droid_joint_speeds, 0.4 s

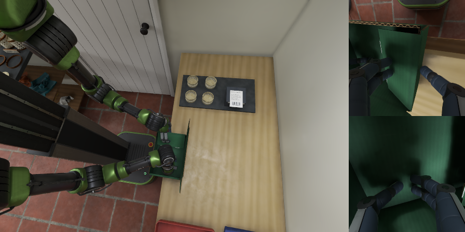R joints -28 5 79 -24 -96 -59, 452 -49 823, 6 23 -97, 3 97 23, 12, tips 0 -15 145, 12 14 147, -12 15 146. L joints -21 -12 104 -23 -90 -68, 405 104 867, 17 -33 -93, 7 94 -32, 50, tips 0 33 146, 12 -35 147, -12 -33 147. Torso joints 752. Base. Camera 565 -126 1881, -13 33 -93, 99 15 -9

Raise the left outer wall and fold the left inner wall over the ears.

[0.00, 0.00, 0.00, 0.00, 0.00, 0.00, 0.72, 0.000, 0.000, 0.000, 0.000, 0.000, 0.000, 0.000, 0.000, 0.000, -0.20, 0.06, -0.26, -0.34, -0.10, 0.26, 0.68, 0.000, -0.017, 0.000, 0.000, 0.000, 0.000, 0.000, 0.000, 0.000, 0.000, 0.000, 0.000, 0.000]
